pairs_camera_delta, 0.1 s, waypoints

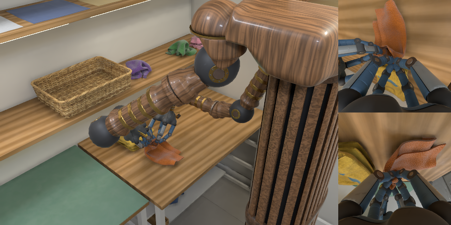R -60 149 1798, -32 93 19, 8 22 -97, 2, tips 0 -6 178, 10 4 178, -6 15 178, -21 -1 173. L -129 161 1738, 34 55 76, 8 79 -60, 3, tips 0 9 179, 14 -2 179, 0 -14 178, -8 -2 180. Base. Camera 1196, -3 -83 -55

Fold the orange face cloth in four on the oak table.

R: position x=+7 y=-9 z=-16 grip=-2 thumb thumb_x=+0 thumb_y=+30 thumb_z=-23 index index_x=-42 index_y=-5 index_z=-36 middle middle_x=+6 middle_y=-42 middle_z=-34 ring ring_x=+28 ring_y=+1 ring_z=-19 | L: position x=+9 y=-10 z=-16 rotation rx=+0.1 ry=-0.5 rz=+0.4 grip=-3 thumb thumb_x=+0 thumb_y=-16 thumb_z=-9 index index_x=-23 index_y=+2 index_z=-13 middle middle_x=+0 middle_y=+19 middle_z=-11 ring ring_x=+24 ring_y=+3 ring_z=-16
